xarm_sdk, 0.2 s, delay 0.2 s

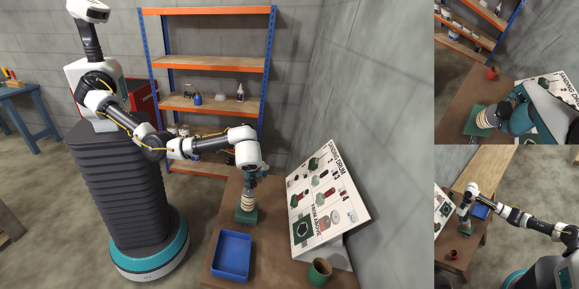R 568 -446 186, 0 0 -100, 62 79 0, 23, tips 15 21 124, 16 73 125, 6 45 63, -11 43 56, -22 42 51. Base. Camera 355 -982 717, 13 83 -54, 99 -16 -1
arm.set_servo_cartesian([568.2, -445.8, 185.7, 180.0, -0.1, 141.9])
arm.set_gripper_position(204)
arm.move_thumb(15.4, 20.8, 124.2)
arm.move_index(15.5, 72.9, 125.4)
arm.move_middle(6.3, 44.9, 62.8)
arm.move_ring(-10.6, 43.4, 55.7)
arm.move_little(-22.1, 42.0, 51.1)
base.move(0.0, 0.0, 0.0)

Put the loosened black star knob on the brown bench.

arm.set_servo_cartesian([599.5, -409.0, 174.2, 180.0, -0.4, 125.8])
arm.set_gripper_position(69)
arm.move_thumb(16.0, 39.4, 119.7)
arm.move_index(17.5, 53.9, 121.1)
arm.move_middle(6.3, 44.9, 62.7)
arm.move_ring(-10.3, 42.9, 55.8)
arm.move_little(-21.3, 41.1, 51.9)
base.move(-0.1, 0.0, 0.0)
